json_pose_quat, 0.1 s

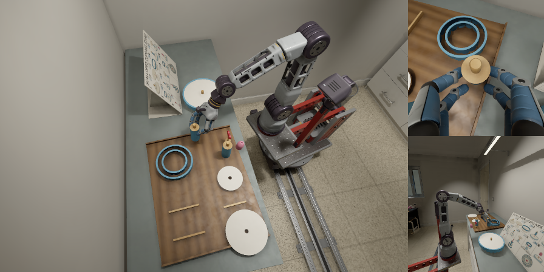R 814 -10 112, 57 10 -81, 18 -98 1, 41, tips 18 -28 147, 18 29 147, -18 23 146, -18 -23 146. Base. Camera 1014 509 1001, -20 -46 -87, -91 42 -1
{"arm": {"position": [0.814, -0.010, 0.112], "rotation": [0.025, -0.948, -0.087, -0.305], "gripper": 0.041, "thumb": [0.018, -0.028, 0.147], "index": [0.018, 0.029, 0.147], "middle": [-0.018, 0.023, 0.146], "ring": [-0.018, -0.023, 0.146]}, "base": [0.000, 0.000, 0.000]}

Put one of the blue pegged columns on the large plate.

{"arm": {"position": [0.809, -0.018, 0.117], "rotation": [0.021, -0.949, -0.075, -0.305], "gripper": 0.026, "thumb": [0.018, -0.025, 0.146], "index": [0.018, 0.023, 0.146], "ring": [-0.018, -0.022, 0.146]}}
